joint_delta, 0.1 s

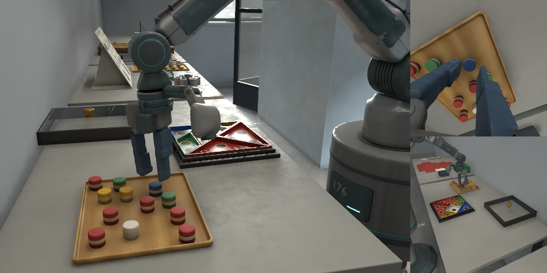R joints 6 42 86 5 55 -44, 641 -45 58, -4 7 -100, -58 81 8, 35. Torso joints 106. Base. Camera 854 653 394, -38 -86 -33, -91 41 0

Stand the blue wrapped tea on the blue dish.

R500502500500498500500 B500500500
